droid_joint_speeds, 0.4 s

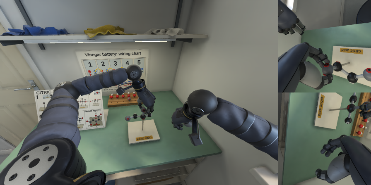R joints 84 11 -74 106 66 -96 -16, 475 29 209, 46 -44 -77, 1 87 -49, 40, tips 15 19 124, 24 74 126, 7 74 125, -10 40 66, -21 39 60. L joints 87 66 -73 115 103 -82 -48, 452 257 216, 21 26 -94, 4 96 28, 24, tips 16 -25 124, 24 -65 125, 5 -64 125, -10 -43 56, -22 -42 51. Torso joints 710. Base. Head 36 34. Camera 122 52 591, 67 49 -56, 58 -81 0

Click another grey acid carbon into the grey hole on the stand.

[0.00, 0.00, 0.00, -0.01, 0.00, 0.00, 0.00, 0.58, 0.000, 0.000, 0.000, 0.000, 0.000, 0.000, 0.000, 0.000, 0.000, 0.000, 0.000, 0.000, 0.000, 0.000, 0.000, -0.02, 0.00, -0.01, -0.01, -0.01, 0.01, -0.01, 0.92, 0.002, -0.048, -0.018, -0.003, 0.022, -0.007, 0.000, 0.021, -0.009, 0.000, 0.001, 0.003, -0.001, 0.000, 0.003, 0.000, 0.000, 0.000, 0.000, 0.00, 0.00]
